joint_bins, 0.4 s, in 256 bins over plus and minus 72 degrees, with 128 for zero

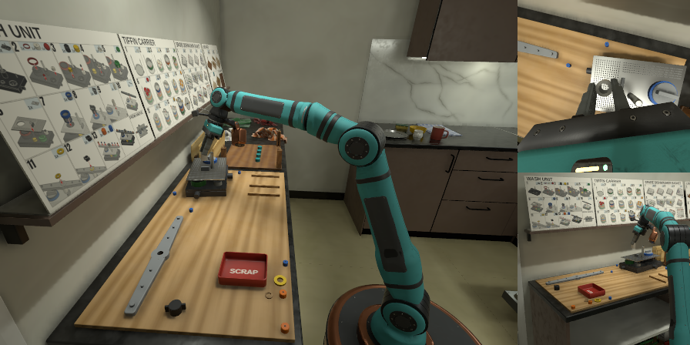R joints 32 19 67 21 80 122, 815 -378 203, 37 18 -91, 43 -90 0, 27. Camera 574 646 579, 1 -91 -42, -100 -2 2

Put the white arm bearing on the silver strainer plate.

133 133 117 128 136 125 42
